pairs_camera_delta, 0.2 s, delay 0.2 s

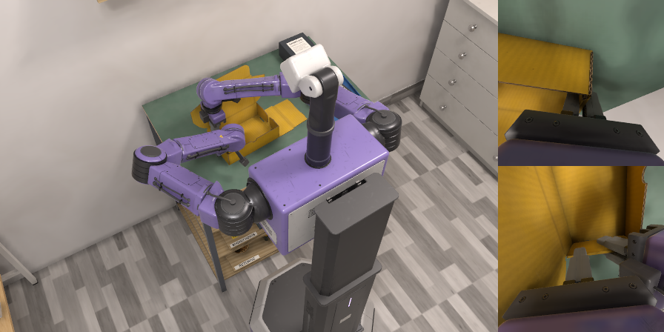R -123 -137 1813, 1 52 85, 54 72 -44, 0. L -103 -63 1834, -24 14 96, -84 47 -28, 13. Base. Camera 1475, -6 -59 -81

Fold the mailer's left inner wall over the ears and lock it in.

R: position x=-8 y=+13 z=+11 rotation rx=+0.2 ry=-0.3 rz=+0.1 | L: position x=+0 y=+5 z=+5 rotation rx=-0.5 ry=+0.4 rz=+0.3 grip=-13 | base forward=+0 left=+0 turn_left=+0.0
